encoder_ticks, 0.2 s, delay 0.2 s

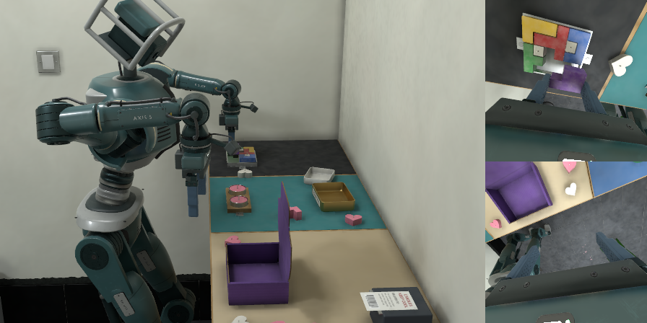R joints 33 117 -23 107 115 -95 6, 291 -497 301, 0 0 -100, 0 -100 0, 110. L joints 102 109 -111 116 -98 83 16, 264 505 79, 0 0 -100, 13 -99 0, 58. Torso joints 437. Base. Camera 511 -1891 929, -8 93 -36, 100 9 0
2422,3379,1790,3271,3360,967,2114,110,3208,3293,781,3373,932,2992,2225,58,437,0,0,2048

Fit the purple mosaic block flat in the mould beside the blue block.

2422,3379,1790,3271,3360,968,2114,110,3204,3292,776,3367,930,2983,2232,48,437,0,0,2048
